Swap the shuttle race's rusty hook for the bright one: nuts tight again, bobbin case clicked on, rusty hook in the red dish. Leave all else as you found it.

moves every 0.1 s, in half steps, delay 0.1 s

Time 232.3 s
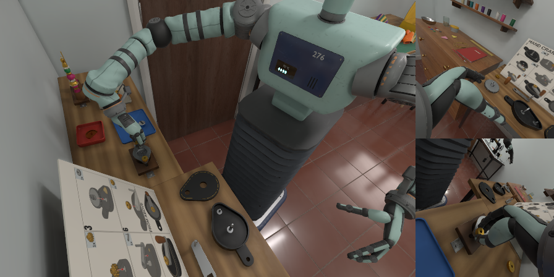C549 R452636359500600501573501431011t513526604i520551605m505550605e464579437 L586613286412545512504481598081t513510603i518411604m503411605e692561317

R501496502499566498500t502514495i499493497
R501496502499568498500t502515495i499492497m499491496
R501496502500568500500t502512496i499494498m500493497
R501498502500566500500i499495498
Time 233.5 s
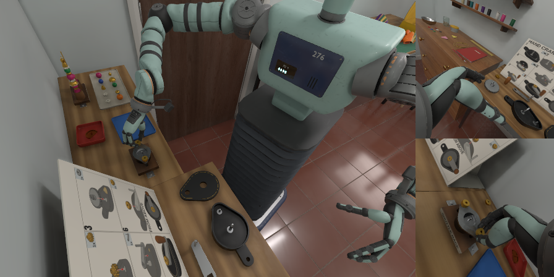C549 R452636359500600500435500424010t509527604i519549605m505549605e464574449 L586613286412545512504481598081t513510603i518411604m503411605e692561317

R498496501500568500500
R500496503503568500500t508517494
R500496503503568500500
R501496502501556502500t510517494i499492497m500492496e500508449
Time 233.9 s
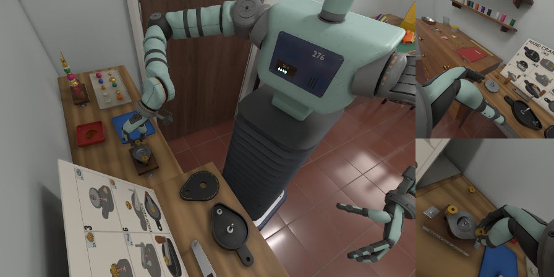C549 R452636359501600499404501472008t508528603i519550605m504547604e464579438 L586613286412545512504481598081t513510603i518411604m503411605e691561317

R502496499501530502500t511517494m500494497
hold
hold
hold
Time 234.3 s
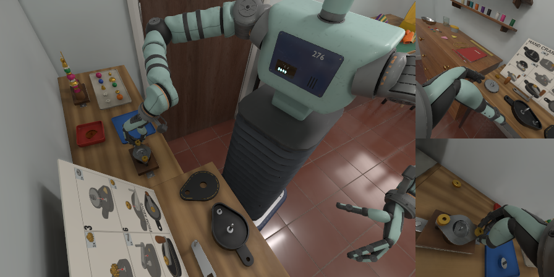C549 R451636360500600499400500491006t508528603i520550605m504545603e464579435 L586613286412545512504482598081t513510603i518411604m503411605e691561317

Rt508510497i499495498m500498499
R502494496502502499500t501502500i500499500m500499500
Rt500499500i500501500m500501500
Rt501498500i500502500m500502500
Rt502498500i500502500
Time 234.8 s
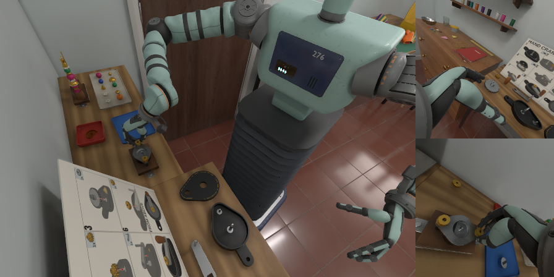C549 R451636360500600499400500492008t506527603i520550605m504546604e464579435 L586613286412545512504482598081t513510603i518411604m503411605e691561317

Rt502498500i500503500m500503500
Rt503494500i500506500m500509500
Rt505493501m501512501
Rt504495501i500505501m501511501
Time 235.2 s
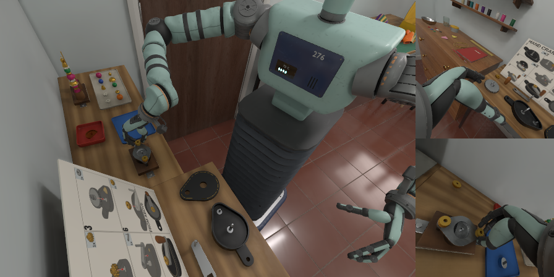C549 R452636359500600499400500492016t508524603i520554605m504551604e464579434 L586613286412545512504481598081t513510603i518411604m503411605e692561317

Rt503498501m501505501
R501496504m501500500
R501492504
Rm500499500
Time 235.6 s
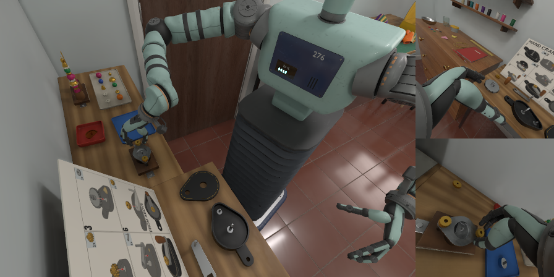C549 R452636359500600500400500492028t512519604i520559606m505560605e464579434 L586613286412545512504481598081t513510603i518411604m503411605e692561317

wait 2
R501496502i500502500m500499500
Rt500493501i498509501m500493497
Rt501483501i497520501m499480481
Rt501474499i496525499m499480468
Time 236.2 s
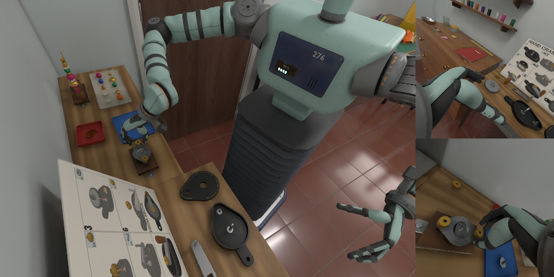C549 R452635359501600500400501492031t512516605i520564606m505555603e464579435 L586613286412545512504481598081t513510603i518411604m503411605e692561317

Rt501476498i495521497m500486466
Rm500495478
Ri496505498m501498490
Rm501499495
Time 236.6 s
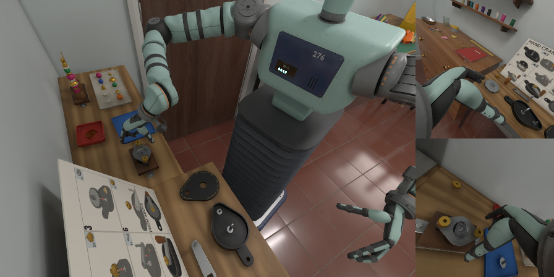C549 R452635359501600500400501492059t513491604i515588604m505537567e464579435 L586613286412545512504481598081t513510603i518411604m503411605e692561317

Ri499501500m501500496
hold
R501498504500496500500t500507501i500492501
R500498516500484500500t500510498i500488497
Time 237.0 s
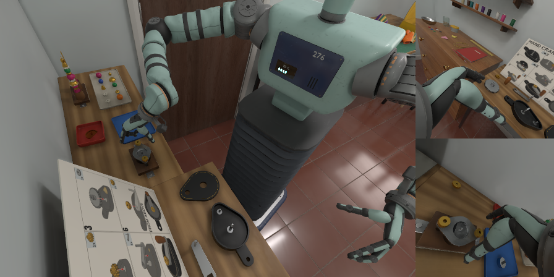C549 R452635359501600500400501491058t513491604i513588604m506536563e464579435 L586613286412545512504481598081t513510603i518411604m503411605e692561317

R497496531500472500500t500514493i500488494
R491498550500460500500t500513488i500489488
R489498570500452500500t500511488i500489489
R487498590498450501500t500511492i500490493
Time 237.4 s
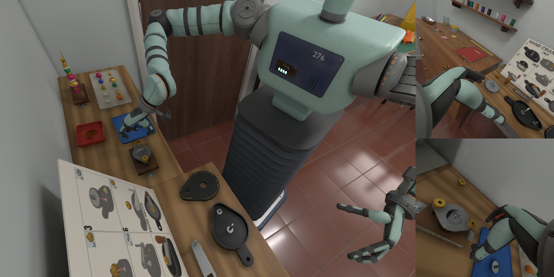C549 R450635370500600501407501463033t513508594i513570594m506536563e464574451 L586613286412545512504481598081t513510603i518411604m503411605e692561317

R487498600498448501500t500501499i500500501
R488502597500448500500t500506498i501496498m500500498
R489510586500450500500t500502499i500498499m499500500
R494526556500456500500t500507498i501492497m500500499
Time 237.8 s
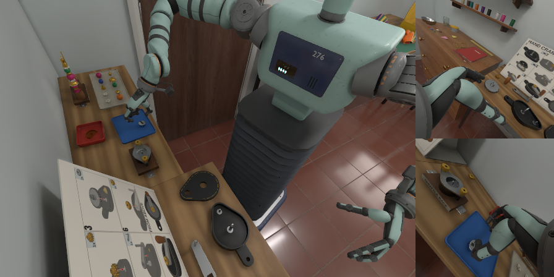C549 R447637390499600500428499430024t513514591i514565591m505537562e472561473 L586613286412545512504482598081t513510603i518411604m503411605e691561317

R497536528500462497500t500501500i500498500m500500501
R497530512500474497500t500501500i500497500
R498516504500484500500t501505499i501494499m500500498
R501504502498492501500t500499500i500499500m499500500
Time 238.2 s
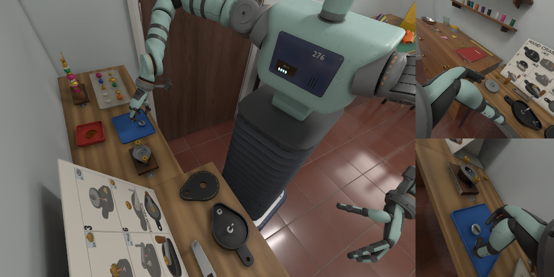C549 R447643394500600500444500417020t513516591i514561591m505536562e473560475 L586613286412545512504481598081t513510603i518411604m503411605e691561317

R503498500t500499500i500503500m500500501
R503496500500500500500m500500501
hold
hold
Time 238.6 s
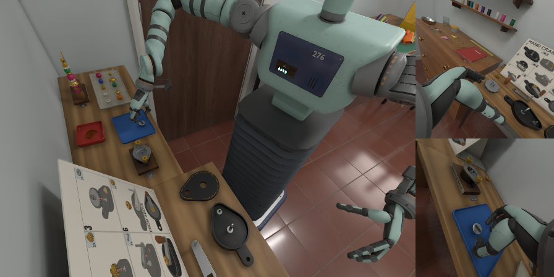C549 R447644394499600500446500416021t513516590i514563591m505537562e473561475 L586613286412545512504481598081t513510603i518411604m503411605e691561317

hold
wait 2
R506496501
hold
hold
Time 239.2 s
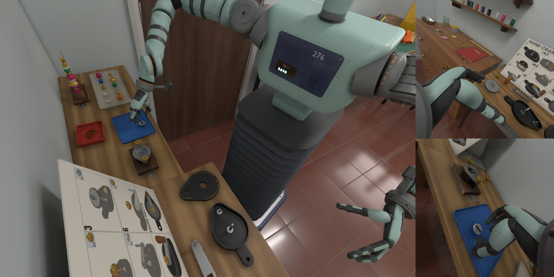C549 R447644394499600500446500416021t513516590i514563591m505537562e473561475 L586613286412545512504481598081t513510603i518411604m503411605e691561317

R500498500
R499504493
R502508486
R501514489
R500516497t501503500i500498500
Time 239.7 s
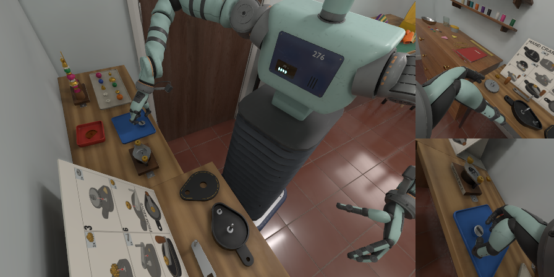C549 R447645392500600500446500416021t513516590i514563591m505537562e472563474 L586613286412545512504481598081t513510603i518411604m503411605e691561317

R501512502t501508500i500492500
R502504503t501512500i501489501
R501500502t500504500i500499500
R501500502t500502499i500498499m500500499
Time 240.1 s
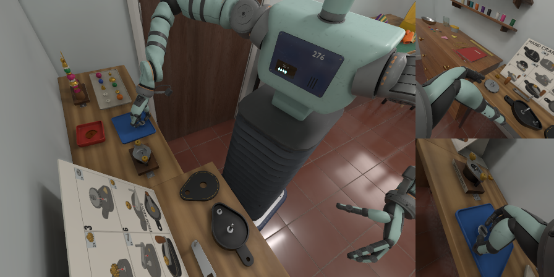C549 R447648392499600500446500416010t514523591i514556592m505536562e472565473 L586613286412545512504481598081t513510603i518411604m503411605e691561317

Rm500500498
R500500500m500500497
Rt500502499i500497499
Rt500503499m500500498
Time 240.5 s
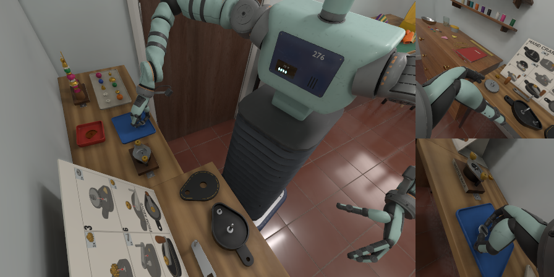C549 R447649392499600500446500416010t514523590i514556591m505537559e472566473 L586613286412545512504481598081t513510603i518411604m503411605e691561317

hold
Ri500497500
R501498502
R501494502
R501490502
R501484502t501504499i501496499
R501478502
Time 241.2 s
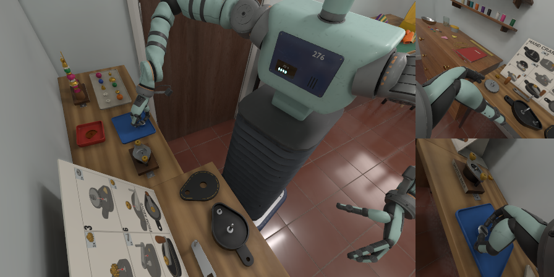C549 R447647392500600500446500416010t514523590i514556592m505537559e472564473 L586613286412545512504481598081t513510603i518411604m503411605e691561317

R501468502500506500500t501506499i501494498m500500499
R503456500500512500500t501507498m500500498
R504444492500516500500i501493497
R505438478500520500500t500508497i501492497m500500498e495476491
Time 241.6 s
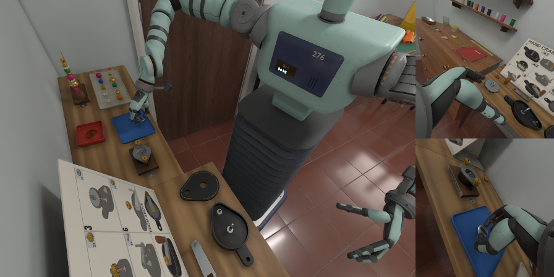C549 R447640391499600500441500419010t515523591i515556592m505537557e472560474 L586613286412545512504481598081t513510603i518411604m503411605e691561317

R513458449500522500500
R520482420500522500500t501510496i502491496m500501498
R522494406500522500500
R522498406500522500500t501511495i502490495
